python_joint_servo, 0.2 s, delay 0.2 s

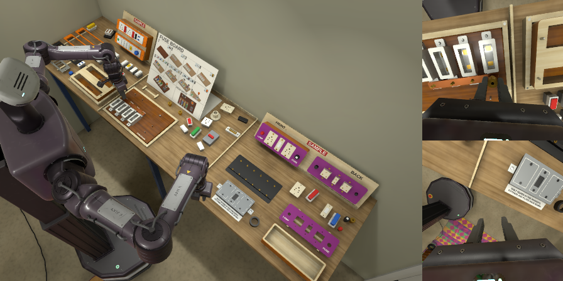R joints 109 68 -121 110 -74 2 85, 423 -337 133, 0 0 -100, 71 -71 0, 37. L joints 48 75 -62 98 -79 -12 111, 411 409 60, 0 0 -100, -2 100 0, 20. Torso joints 810. Base. Camera 214 -730 1270, 30 44 -85, 83 -56 0
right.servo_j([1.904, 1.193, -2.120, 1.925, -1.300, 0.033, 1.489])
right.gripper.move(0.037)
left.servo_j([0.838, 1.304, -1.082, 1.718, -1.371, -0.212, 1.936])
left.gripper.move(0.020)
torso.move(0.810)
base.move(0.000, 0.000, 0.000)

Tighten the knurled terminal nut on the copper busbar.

right.servo_j([1.902, 1.193, -2.120, 1.924, -1.299, 0.033, 1.488])
left.servo_j([0.912, 1.313, -1.174, 1.724, -1.349, -0.195, 1.053])
left.gripper.move(0.000)
base.move(0.000, 0.000, -0.001)
